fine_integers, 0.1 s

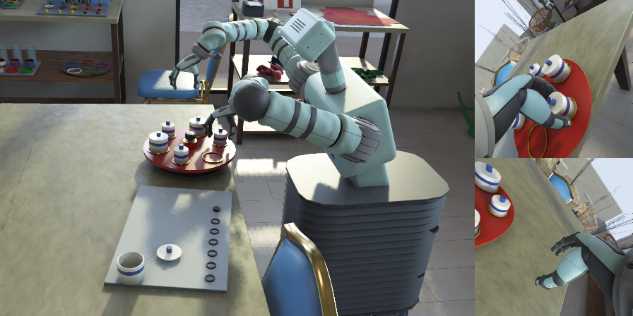R 558 -333 151, 0 0 -100, 100 9 0, 57, tips 13 4 105, 17 74 105, 3 74 105. L 461 -92 78, 0 0 -100, -91 42 0, 52, tips 12 -7 105, 18 -72 105, 3 -72 105. Base. Camera 675 1303 765, -17 -86 -48, -99 16 7
55795,-33327,15051,21203,23169,14,5714,1315,429,10453,1745,7427,10538,309,7379,10503,46069,-9243,7807,-16873,26482,26,5231,1234,-685,10457,1799,-7170,10534,306,-7180,10503,0,0,0

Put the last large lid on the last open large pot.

55807,-33307,15054,21202,23168,5,5740,1320,355,10449,1743,7408,10538,313,7413,10505,46418,-8319,9366,-16874,26482,25,5273,1247,-718,10454,1794,-7187,10531,311,-7128,10504,1,-4,-2
